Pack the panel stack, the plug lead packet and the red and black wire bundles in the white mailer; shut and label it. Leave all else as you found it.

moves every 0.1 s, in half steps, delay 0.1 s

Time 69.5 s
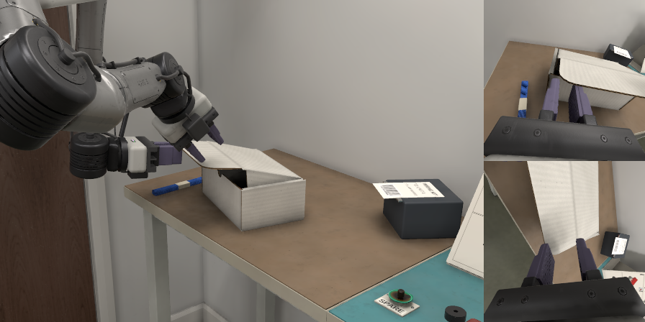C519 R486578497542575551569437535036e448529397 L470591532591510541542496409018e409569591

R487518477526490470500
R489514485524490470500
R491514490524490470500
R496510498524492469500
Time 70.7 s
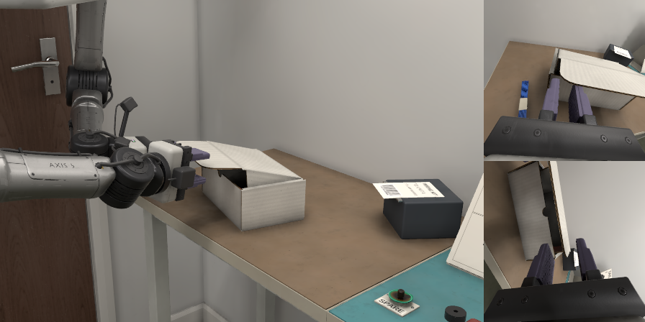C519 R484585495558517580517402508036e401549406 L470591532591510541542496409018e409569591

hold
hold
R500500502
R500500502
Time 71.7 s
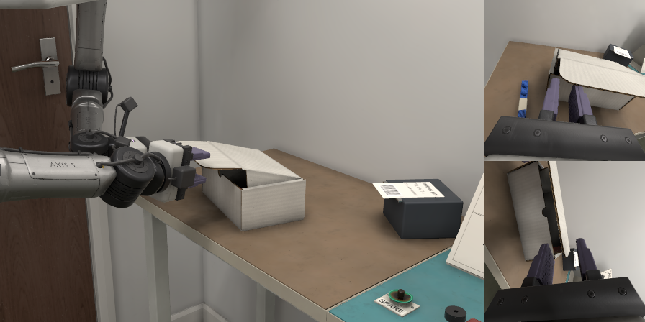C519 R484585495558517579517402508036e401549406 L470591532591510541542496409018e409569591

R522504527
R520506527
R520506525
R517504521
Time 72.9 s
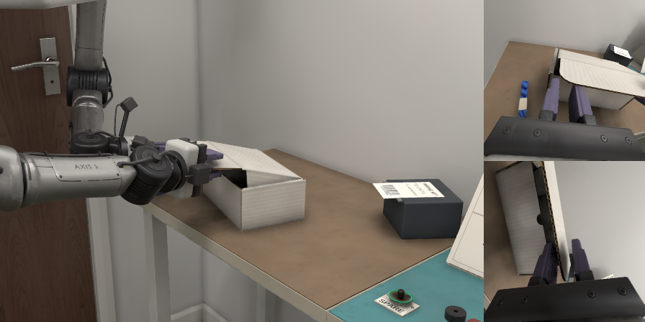C519 R490587503559515580516402507020e408553411 L470591532591510541542496409018e409569591

hold
hold
hold
R500498502
R504486502498500506500
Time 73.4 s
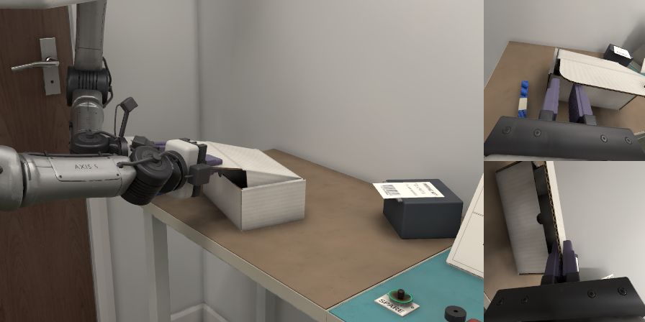C519 R490587503559515580516402507002e408553411 L470591532591510541542496409018e409569591

R508474506495500512500
R512466505493498518500
R514464505491498521500
R516462507491498521500
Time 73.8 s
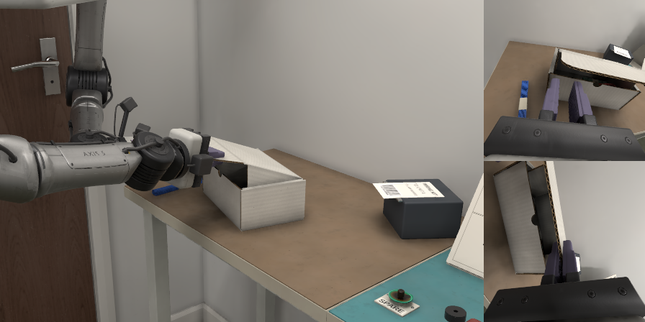C519 R491582504558522579524403510002e417548405 L470591532591510541542496409018e409569591

R518462507493498520500
R518464507493498520500
R521464509491498521500
R521466511491498521500
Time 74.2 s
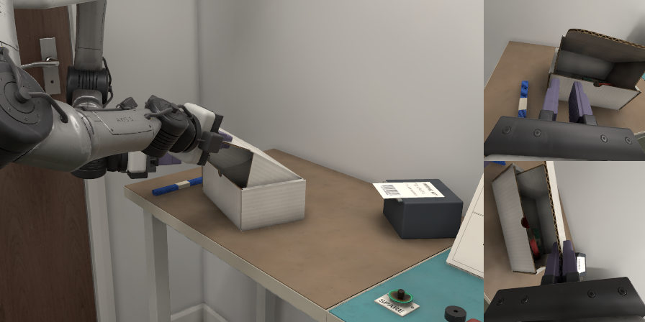C519 R494575505553535577538409516002e437537398 L470591532591510541542496409018e409569591

R523468511493500518500
R525470511493500518500
R525470511491500519500
R525472511493498518500
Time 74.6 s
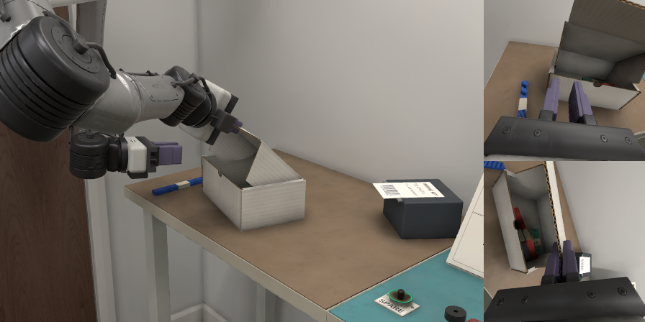C519 R499568507547547575550416521002e453526397 L470591532591510541542496409018e409569591

R521476509493498514500
R512486505496500508500
hold
hold
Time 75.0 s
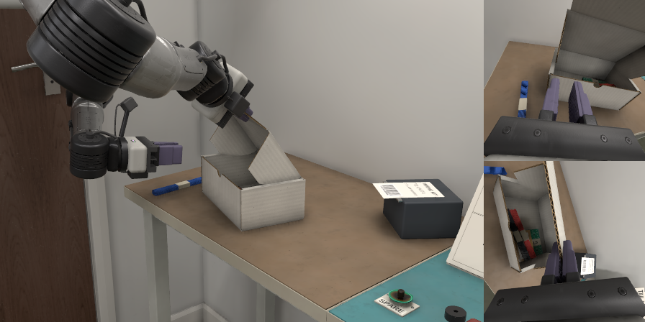C519 R503564509542555572558423525002e464517399 L470591532591510541542496409018e409569591

hold
hold
R500498500
R500500500502500498500 L509500510502500500503
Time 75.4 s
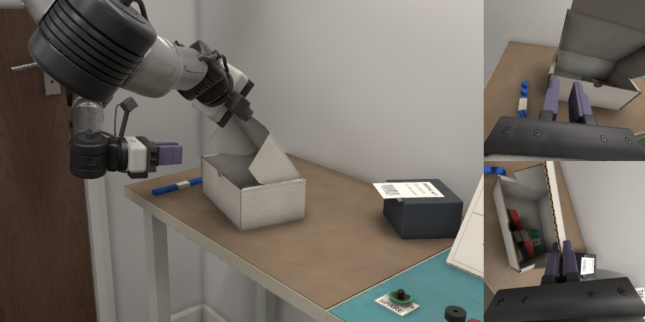C519 R503564509542555572558423525002e464517399 L470591532591510541542496409018e409569591

R502500502505500490500 L526498525504502500500
R502502502509500483500 L542496540506504500500
R502502502509500483500 L553496547508506500500
R502502502507498488500 L551496541
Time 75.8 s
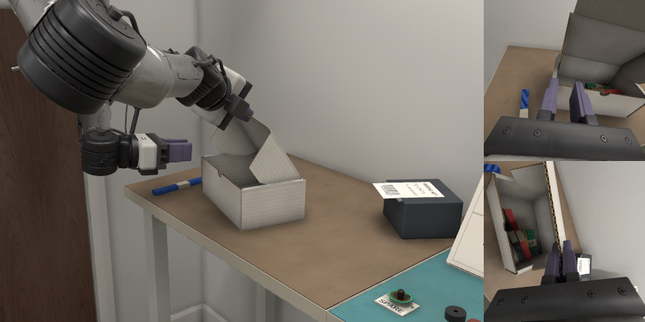C519 R503564509546550574552418523002e461520399 L476591538591509540540499408021e411568595

L546498529504502498500
L541500522
R500498500502500500500 L541504518
L539504518
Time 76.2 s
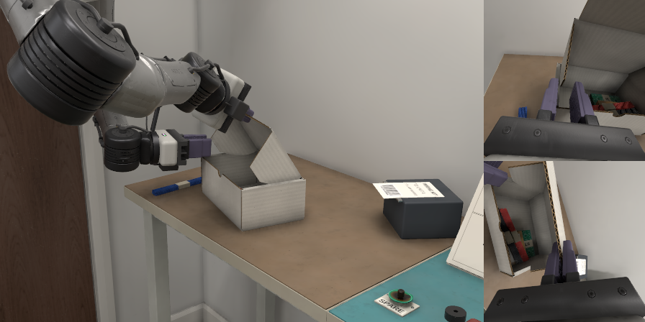C519 R504564509547546575549416522002e458523399 L485591544592507538538501408021e416568601

L539502516e527498512
L529502512
hold
L502502502
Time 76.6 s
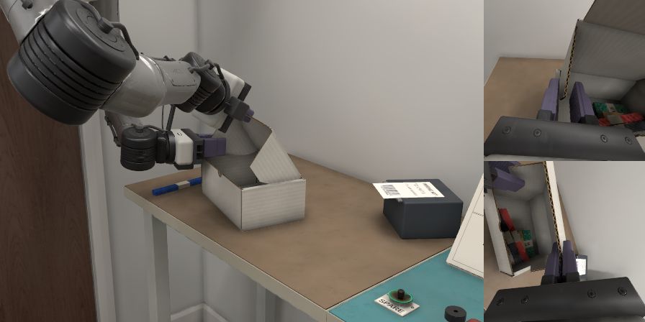C519 R504564509547546575549416522002e458523399 L492591547592507538538501408021e421568603

hold
R500500500 L500500500500500502479
hold
L500500500500500500500
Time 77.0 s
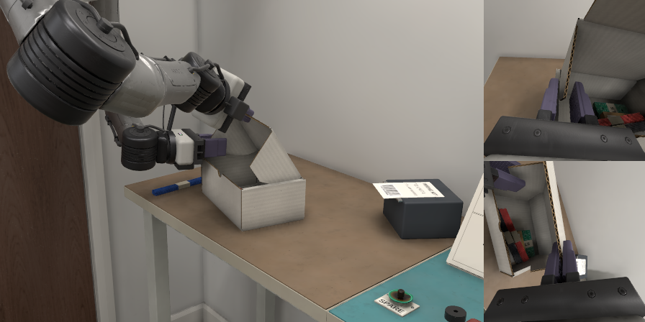C519 R504564509547546575549415521002e458523399 L492591546592508538538501408021e421568603

hold
hold
hold
hold
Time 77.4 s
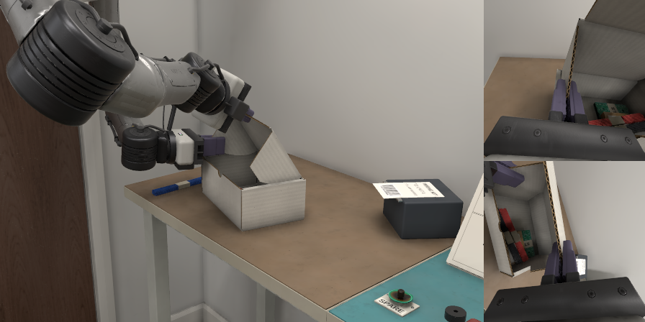C519 R504564509547546575549415521002e458523399 L492591547592507539539501408002e421568603

hold
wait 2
R498502500506500492500
R496506500511500483500
R494510500514498473500
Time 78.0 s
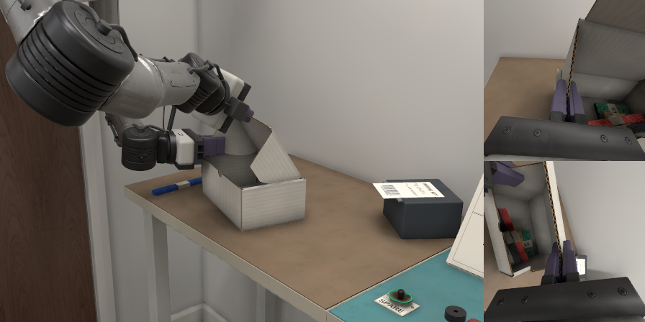C519 R504564509548545575547414521002e457524398 L493591547592507539539501408002e421568603

R494512500518498469500
R494512500518500465500
R494512502518500465500
R496514502518500465500
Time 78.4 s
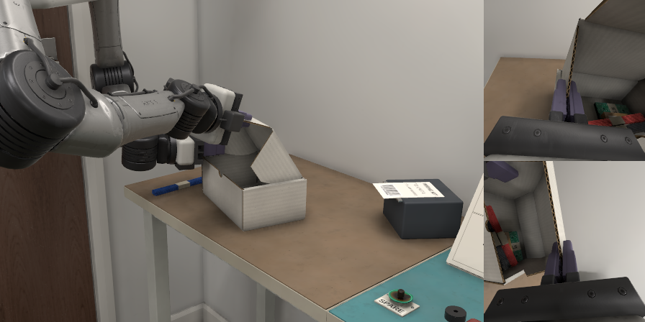C519 R503567508556526579527404512002e441538401 L493591547592507539539501408002e421568602

R498514502518500465500
R496512502516500471500
R496510502511500477528
hold
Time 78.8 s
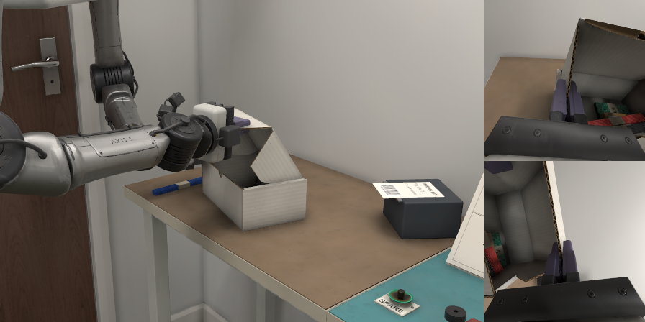C519 R502570508559503581504400501002e419554413 L492591547592507539539501408002e421568602

L500500498
R500500502
hold
hold
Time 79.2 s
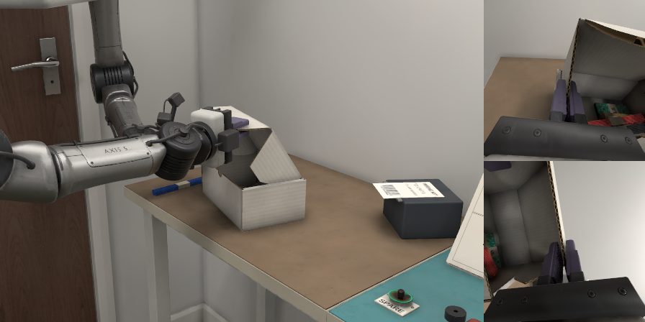C519 R502570508559499581499400499014e415557417 L492591547592507539539501408002e421568603

hold
hold
R498500496
R485502479
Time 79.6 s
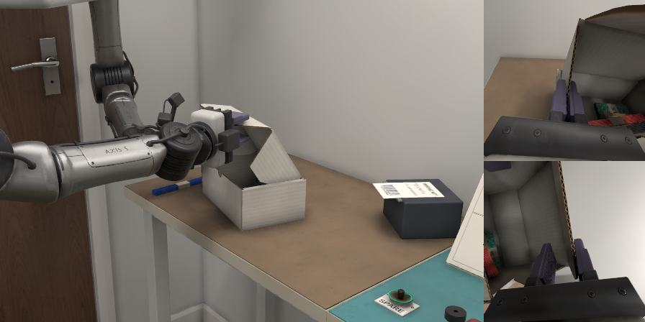C519 R502570509559499581499400499030e416557417 L492591547592507539539501408002e421568603

R472502460500500500540
R463502452500500500540
R464500460500500502540
R464494494499500510540
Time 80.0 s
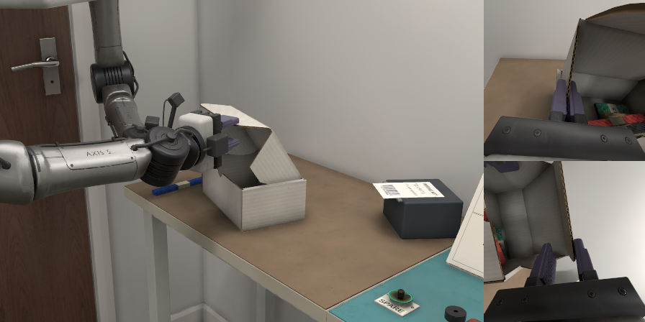C519 R497570501559499581499400499034e409555413 L492591547592507539539502408002e421568603

R464488528497500520538
R467484552494502528500
R469484556488502533500
R477488545484502535500
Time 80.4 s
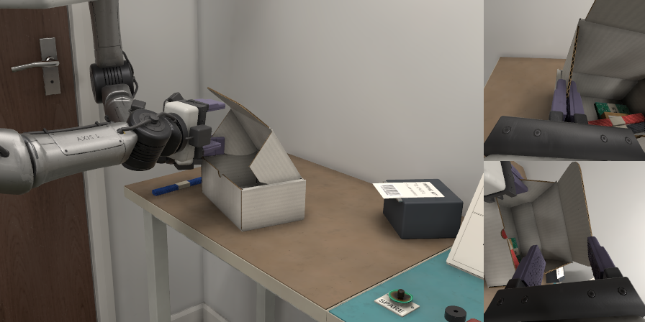C519 R489568508559510580515401502070e412550407 L492591547592507539539501408002e421568603

R484496531478502533500
R489500521474502532500
R493500516474502530500
R497498516474502528500
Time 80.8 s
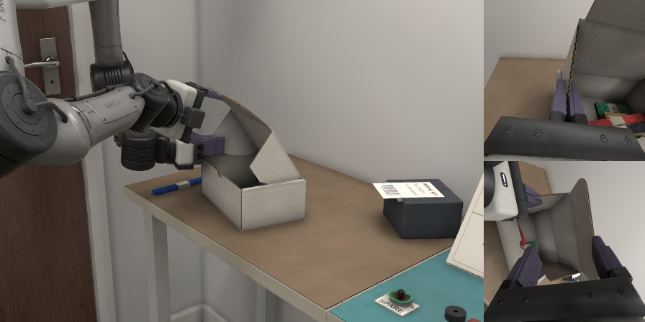C519 R486567514555536575537409516076e435541401 L492591547592507539539501408002e421568603

R497496518472502528500
R495494520472504528500
R493492524472504528500
R496492530472502530500
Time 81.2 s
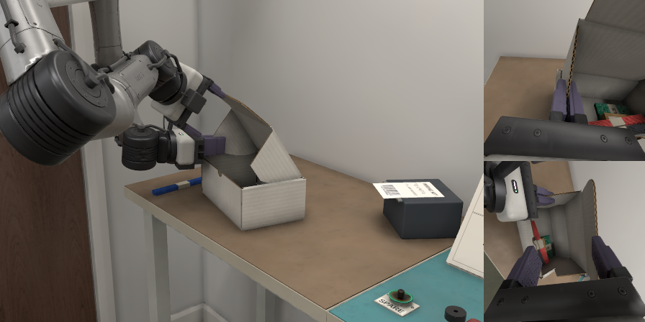C519 R485566516549559564555422531076e451537405 L493591547592508539540500408002e421568603

R500494534472502530500
R504494534472502530500
R508496534472502532500
R519488523472504530500
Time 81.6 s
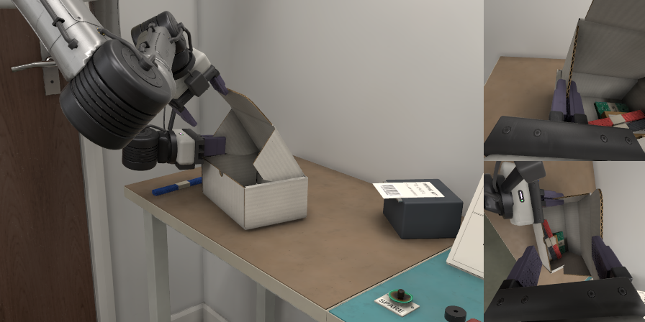C519 R485564522537579549570441541076e465535416 L492591547592507539539501408002e421568603

R525484515472508528500
R531484508472510528500
R536488504474510528500
R544492499471512526500
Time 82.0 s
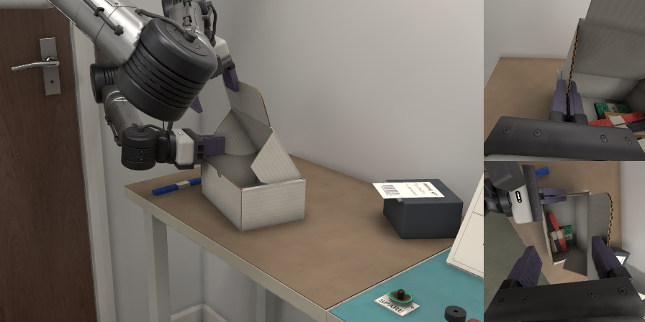C519 R490560524522593531581465547076e479530428 L492591547592508539539502408002e421568603

R552498493471514524500
R554498495471514524500
R552502493473514522500
R544512493479512517500
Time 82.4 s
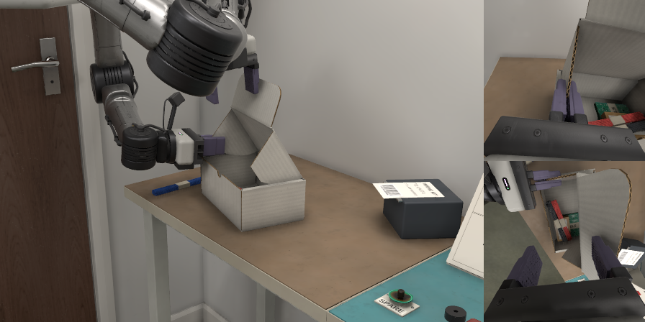C519 R499559524506599510589490545076e487524437 L492591547592508539539502408002e421568603

R534522492485510511500
R520522495
R508512498
hold
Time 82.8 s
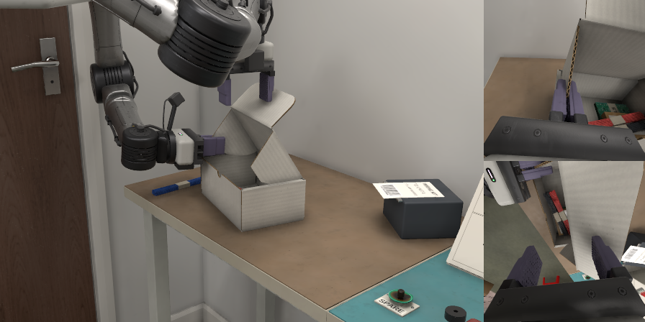C519 R504562523500600500591500541076e490522442 L492591547592508539539502408002e421568603

hold
R491504488502502494460
R479504479505502488460
R468504474509502483460
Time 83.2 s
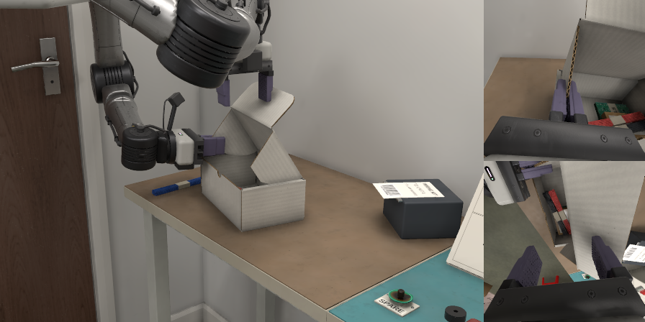C519 R503562522503600501591497541076e490522441 L492591547592507539539502408002e421568603

R464504474509502481500
R464502474509502479460
R464500472509500479460
R464500470509500481460
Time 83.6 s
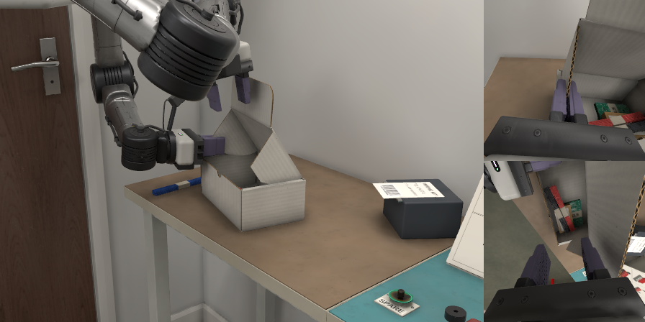C519 R496562516517598507590482539044e485524433 L492591547592507539539502408002e421568603

R464500472509500481460
R469498476509500483500
R473498482507500486500
R485498489
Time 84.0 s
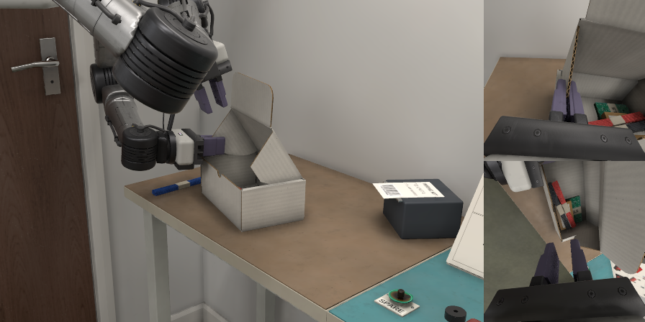C519 R489562511529595513587468538017e479526424 L492591547592507539539502408002e421568603

hold
R500502500500500500500
hold
hold
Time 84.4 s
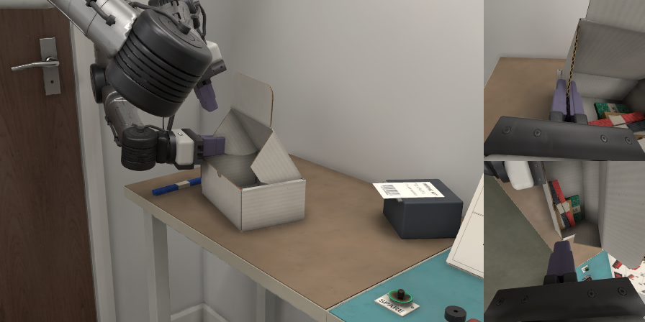C519 R488562510531594514586466538000e478527422 L492591547592507539539502408002e421568603

hold
hold
hold
R500500498
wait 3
R508522504
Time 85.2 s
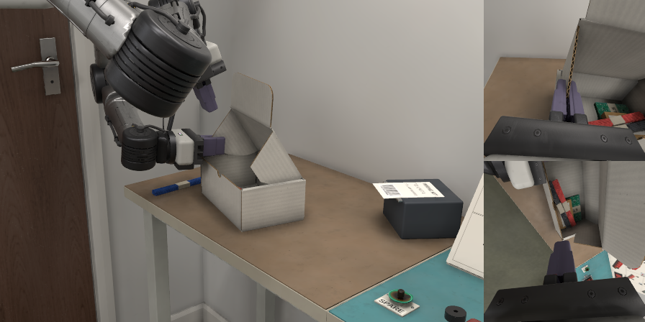C519 R488562509531594514586466538000e477527422 L492591547592507539539502408002e421568603

R517548509
R525572513
R529582514
R529590514
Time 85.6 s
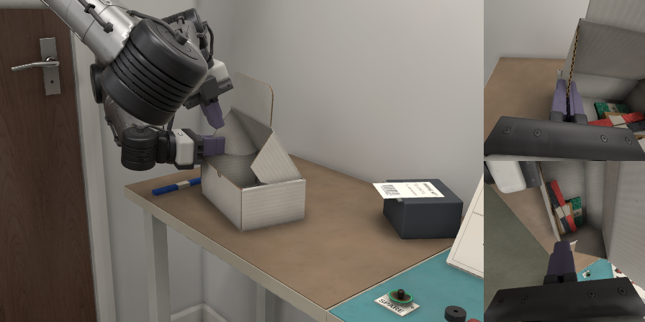C519 R492573511531594514586466538000e476530423 L492591547592507539539502408002e421568603

R531590514500498498500
R531590514
R531588514
R527580512
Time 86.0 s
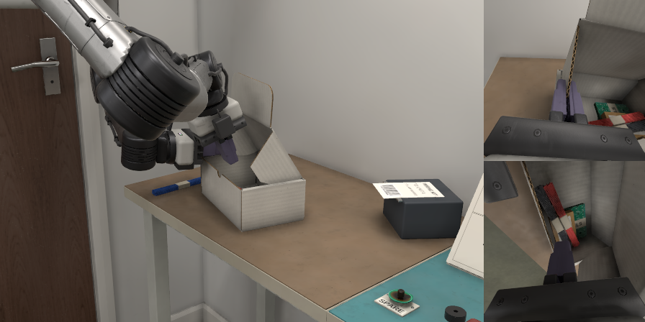C519 R498591514531594514586466539000e473536427 L492591547592507539539502408002e421568603

R521566511
R514546507
R512532505
R508524504
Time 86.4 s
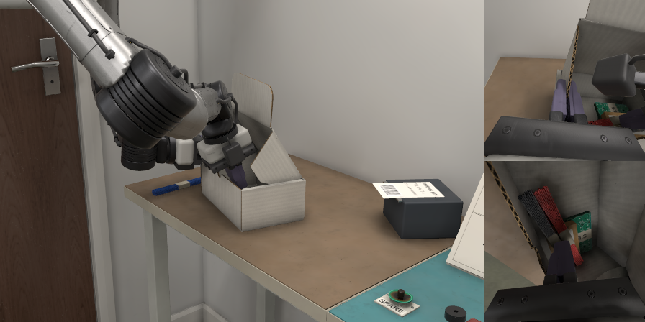C519 R502604516532594514586465539000e472540432 L492591547592507539539502408002e421568603

R506520502
R504510502
hold
R504502500500506500500
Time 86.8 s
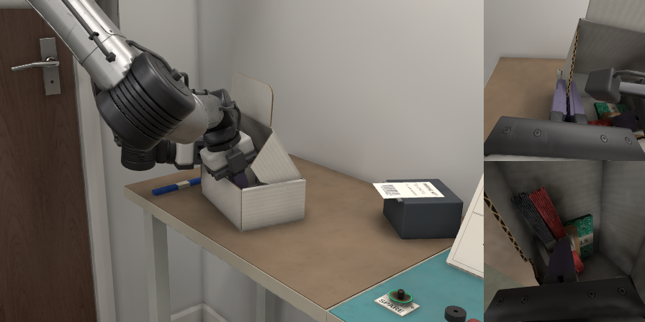C519 R503607517532594514585465539000e471541434 L492591547592507539539502408002e421568603

R506502502500512500500
R508502504500516500500
R510502503500518500500
R510502503500518500500
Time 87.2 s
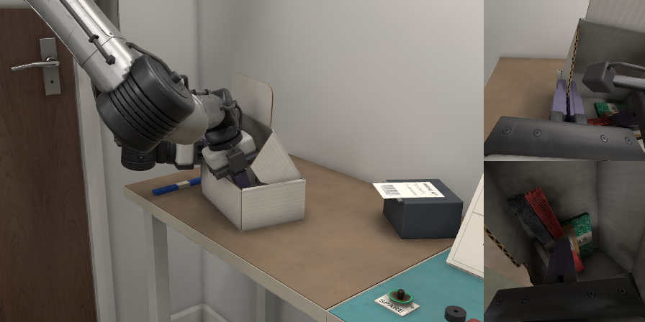C519 R504607517533594511588466531000e471542435 L492591547592507539539502408002e421568603

R508502502500516500500
R506502500
R500498500
R494482498
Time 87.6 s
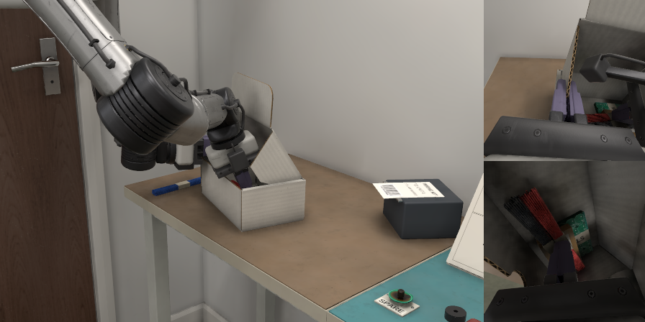C519 R506607518533594508591466524000e470544437 L492591547592507539539502408002e421568603

R484460495500498500500
R473430490500492500500e512474469
R465408486500488500500e516464461
R461396484500486500500e518462461
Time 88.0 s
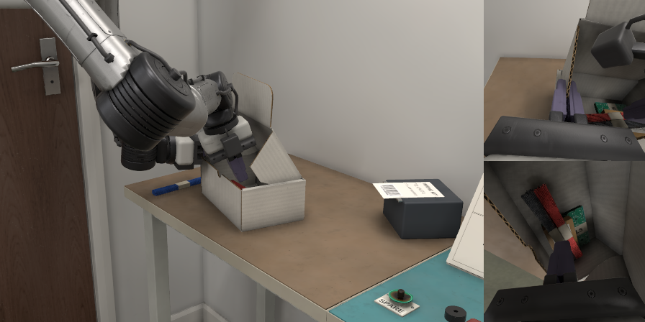C519 R502597516533594510590465527000e471541433 L492591547592507539539502408002e421568603

R457396483500486500500e516464463
R459396480500486500500
R461394480500488502540
R469398484498490504540
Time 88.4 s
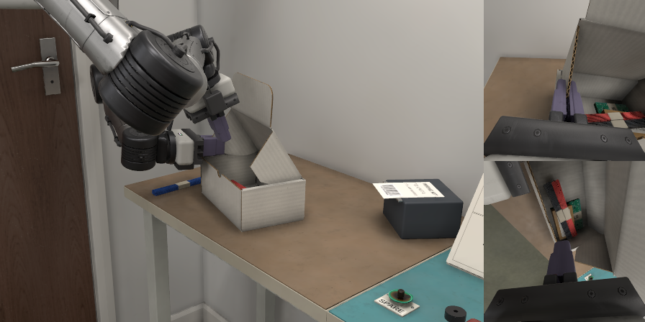C519 R493575512532594513587465535000e474534426 L492591547592507539539502408002e421568603

R484404493494494508540
R513408509491498519540
R538412528486500529540
R563432548484500533540e569444576
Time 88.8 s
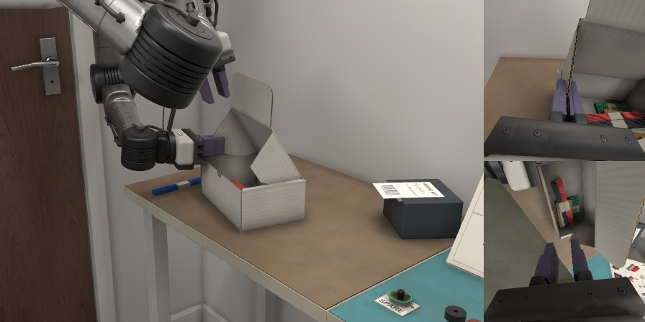C519 R492555512523597510588475540026e481525425 L492591547592507539539502408002e421568603

R576456558486498531540e567432578
R571478550489500525536e550444565
R556488535493500518500e531464550
R529496520497500510500
